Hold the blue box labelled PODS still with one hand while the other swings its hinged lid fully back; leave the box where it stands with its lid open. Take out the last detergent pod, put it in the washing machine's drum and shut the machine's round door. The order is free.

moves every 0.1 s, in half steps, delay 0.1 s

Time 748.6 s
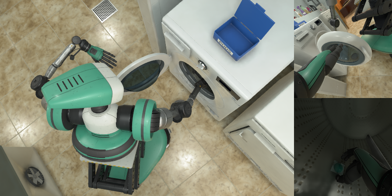C575 R564916373513599508584485552058t515510624i524583625m506583625r490541566l479539560e504818300 L381835385519598492414520548030t555396574i527357597m504346602r483355597l460377585e307790336

R494460495505500494500
R485440490507500492500e528502413
R475426486506498490500
R459416480506496490500
R446410474508496491500
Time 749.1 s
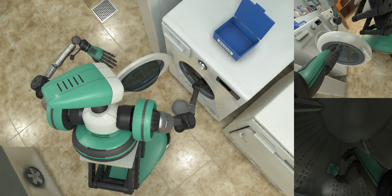C575 R561903371520597512583477551058t515510624i524583625m506583625r490541566l479539560e509818284 L381835385519598492414520548030t555396574i527357597m504346602r483355597l460377585e307790336

R440408469508494491500
R442414469508494491500
R462446480
hold
R500498500
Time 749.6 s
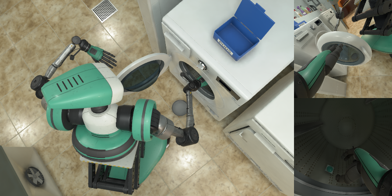C575 R549884365525595519579469553058t515510624i524583625m506583625r490541566l479539560e512814263 L381835385519598492414520548030t555396574i527357597m504346602r483355597l460377585e307790336

hold
hold
R500500500e486510498
Re467524495
R500500500e453532494
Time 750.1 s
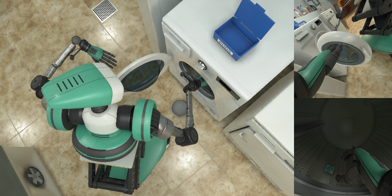C575 R549884365525595518579469553058t515510624i524583625m506583625r490541566l479539560e511815263 L381835385519598492414520548030t555396574i527357597m504346602r483355597l460377585e307790336

R500498500e447532497
R482480487503498497500t500495500i500506500m500506500e454518476 L506498490
R452456467505496491500t500489500i500512500m500511500e463500445 L517500475
R428446446506494490500t500484500i499513501m500516500 L527502457498500499500
R419454435507494492500t500484499i499512501m500516500 L536502443
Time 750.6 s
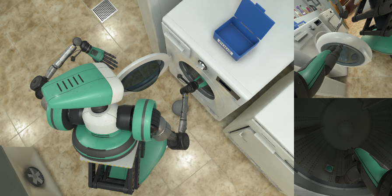C575 R543878361528594521577465554074t515503624i524591625m506591625r490541566l479539560e500820257 L383835382518598491414520548030t555396574i527357597m504346602r483355597l460377585e307790335

R417468428505494494500 L537502439498500496500
R416476425505496494500i500506499m500505500e451470416 L535502441498500493500
R422478419507494495500e453458414 L539504439497502492500
R430478413505492497500e455444411 L550508430496502489500
R448478405506490500500e465424409 L561510423495502485500m500499498
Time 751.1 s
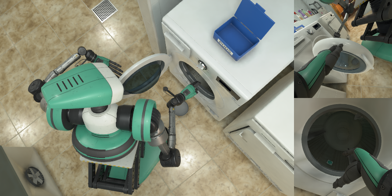C575 R523870342532591527571458556096t515489623i523603625m506605625r490541566l479539560e488813235 L393836367523597489416525548029t555396574i527357597m504347602r483355597l460377585e304791330

R468474396505488504500 L568510421493502483500
R495474393502486510500 L575510422493502483500m501499498
R518472394502486513500 L578510425495502485500m501500499
R535472398503484515500 L583508431493502483500m501500500
R546472400501484517500 L586508437493502483500m501501501
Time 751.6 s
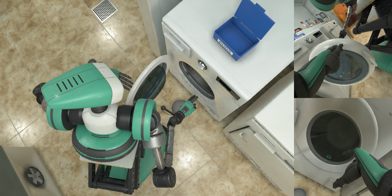C575 R520863315524591533567460563096t515489623i523604625m506605625r490541566l479539560e482788214 L413839347535592484421539547029t555396574i527357597m504347602r483355597l460377585e306797327

R551474401500484516500 L589510442493502483500m500501501
R551474401501486514500 L593510448495500485500
R549474400500486516500 L596508453495500485500m500499499
R549474400500484516500 L599506459496498486500m500501501
R551474401500484516500 L602504464498496487500m500499499
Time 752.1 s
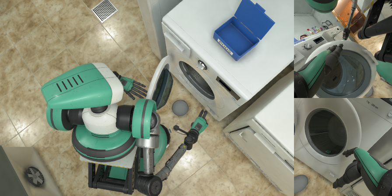C575 R532856290506594535563469572096t515489623i523604625m506605625r490541566l479539560e465773207 L437841333547585478427552545029t555396574i527357597m505348603r483355597l460377585e319810327

R551474401501484517500 L602504467498496490500
R550474403501484517500 L604502471501492493500
R551472404500484516500e534504500 L607498476503488497500
R547474409501486514500 L608494485503486500500m499499500
R543478416501488514500 L608492491504484501500
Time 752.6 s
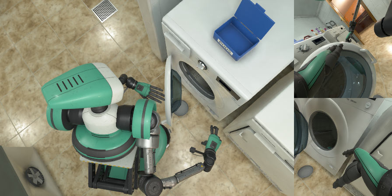C575 R544849264488593535556477580096t515489623i523604625m506605625r490541566l479539560e467773207 L465842325554582481428556540029t555396574i527357597m505347602r483355597l460377585e340819329

R535482432501490511500 L609492499506482502500
R526486451499492507500 L608494506506480502500r499500500
R515490471499494504500 L608494516504480501500
L605494525504482501500e595488503
L596494530506482502500e585472521
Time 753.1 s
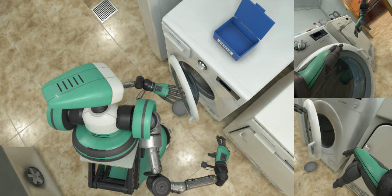C575 R551845250479591535551480584096t515489623i523604625m506605625r490541566l479539560e476772207 L493841327554584492421554530030t555396574i527357597m504346602r483355598l460377585e364821330

L580494530506484502500e572462530
L562496527504488501500e553460530
L544498525502492501500e540464527
R500500500 L531500522502494501500e529470522
L523500520e521476518
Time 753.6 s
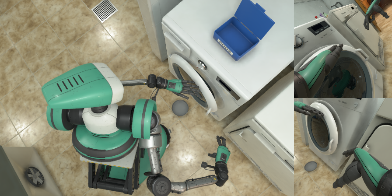C575 R551845250479592534551480584096t515489623i523604625m506605625r490541566l479539560e476772207 L511840333553585499417551523030t555396574i527357597m504346602r483355598l460377585e382812336

L520500517e519478514
L520498517500498500500e519478511
L523498517e522478508
L526500519500496503500l497500500e527478505
L523500517e526482501
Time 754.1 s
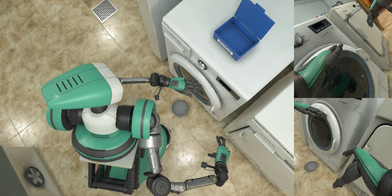C575 R551845250479592534551480584096t515489623i523604625m506605625r490541566l479539560e476772207 L515839336555584502419553524030t555396574i527357597m504346602r488356599l467377586e386807339

L517500514r492499498l493500499e520486501
Lr491499498l491500499e516490500
Lr491498498l490500499
Lr493499499l490500500
Lr492498498l489500499
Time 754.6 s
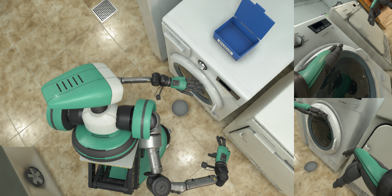C575 R551845250479592534551480584096t515489623i523604625m506605625r490541566l479539560e476772207 L517839337556583503419553524030t555396574i527357597m504346602r487356599l467377585e388806340

R500502500 Lr491498497l488500499
R500504500 Lr490498497
Lr490498497l487500498
Lr489498497l487500498
Ll487501497
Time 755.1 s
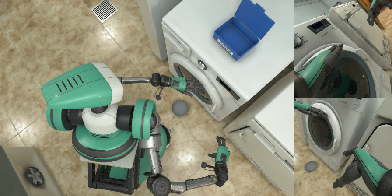C575 R551845250479592534551480584096t515489623i523604625m506605625r490541566l479539560e476772207 L517840337555583503419553525030t555396574i527357597m504346602r485355598l464377586e388806340

Lr489499497l486501497
L505498512l485501497
L495498503l485501496
L478498492l486500495
L457498476l489500494
L437496459r503500501l495499494
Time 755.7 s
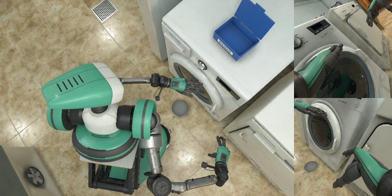C575 R551845250479592534551480584096t515489623i523604625m506605625r490541566l479539560e477772207 L515839335555584504418552524030t555396574i527357597m504346602r475355595l453379587e386807339

L421486450r507500502l505498499
R500500500 L417478449496500502500r508501502l508499502e423552460
L421478453l507499502e431554443
L430482461499500502500l507500502e443548435
R500498500 L447488470e457538439
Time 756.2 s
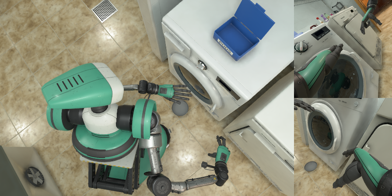C575 R551846251479592534551480584096t515489623i523604625m506605625r490541566l479539560e477772208 L496836324553585501417552522030t555396574i527357597m504346602r482355597l455377584e368820331

L463490479e472526452
L481496489e487514473
hold
L498500499
hold
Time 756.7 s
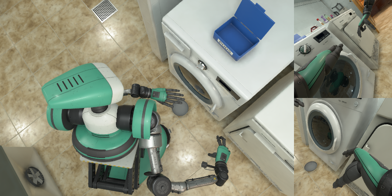C575 R551845251479592534551480584096t515489623i523604625m506605625r490541566l479539560e477772208 L488834319553585502417551522030t555396574i527357597m504346602r482355597l460377585e362826321

hold
hold
hold
hold
hold
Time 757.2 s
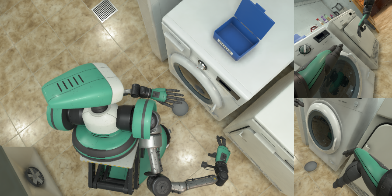C575 R551845251479592534551480584096t515489623i523604625m506605625r490541566l479539560e477772208 L488834319552585501417551522030t555396574i527357597m504346602r482355597l460377585e362826321

hold
hold
hold
hold
hold
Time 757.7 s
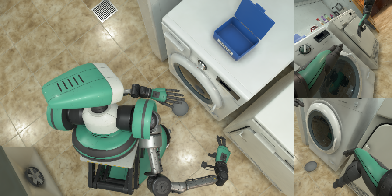C575 R551845251479592534551480584096t515489623i523604625m506605625r490541566l479539560e477772208 L488834319552585501417551522030t555396574i527357597m504346602r482355597l460377585e362826321

done
